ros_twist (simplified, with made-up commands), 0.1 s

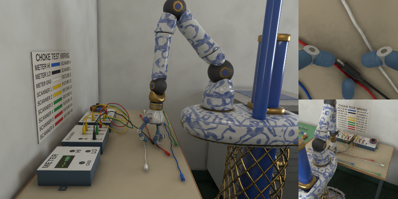R 360 69 814, 7 8 -99, 55 -84 -2, 38, tips 0 -27 133, 23 13 133, -23 14 132. Base. Camera 413 1010 1210, -3 -98 -21, -100 3 3

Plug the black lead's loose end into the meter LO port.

twist: {linear: {x: 0.012, y: -0.042, z: 0.061}, angular: {x: -0.19, y: 0.10, z: -0.04}}
gripper: {position: 0.038}
thumb: {thumb_x: 0.000, thumb_y: 0.000, thumb_z: 0.000}
index: {index_x: 0.000, index_y: 0.000, index_z: 0.000}
middle: {middle_x: 0.000, middle_y: 0.000, middle_z: 0.000}
cmd_vel: {linear: {x: 0.000, y: 0.000}, angular: {z: 0.00}}
